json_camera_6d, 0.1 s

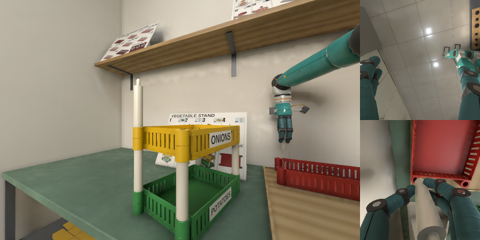R 430 77 570, 2 100 -1, -41 0 -91, 11, tips 0 -14 144, 12 13 146, -12 13 146. L -459 -29 -369, 0 100 0, 71 0 71, 126, tips 0 75 145, 12 -74 147, -12 -74 147. Base. Head -45 0. Camera 1087, 0 -100 0
{"right": {"position": [0.430, 0.077, 0.570], "rotation": [0.913, -0.018, -0.409, -0.409, 0.002, -0.913], "gripper": 0.011, "thumb": [0.000, -0.014, 0.144], "index": [0.012, 0.013, 0.146], "middle": [-0.012, 0.013, 0.146]}, "left": {"position": [-0.459, -0.029, -0.369], "rotation": [-0.707, 0.001, 0.708, 0.708, 0.001, 0.707], "gripper": 0.126, "thumb": [0.000, 0.075, 0.145], "index": [0.012, -0.074, 0.147], "middle": [-0.012, -0.074, 0.147]}, "base": [0.000, 0.000, 0.000], "head": [-0.786, -0.001]}

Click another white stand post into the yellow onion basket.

{"right": {"position": [0.416, 0.069, 0.568], "rotation": [0.912, -0.017, -0.409, -0.409, 0.002, -0.913], "gripper": 0.000, "thumb": [0.000, 0.011, 0.131], "index": [0.012, -0.009, 0.136], "middle": [-0.012, -0.007, 0.137]}, "left": {"position": [-0.458, -0.030, -0.369], "rotation": [-0.707, 0.000, 0.708, 0.708, 0.001, 0.707], "gripper": 0.126, "thumb": [0.000, 0.075, 0.145], "index": [0.012, -0.074, 0.147], "middle": [-0.012, -0.074, 0.147]}, "base": [0.000, 0.000, 0.000], "head": [-0.785, -0.001]}
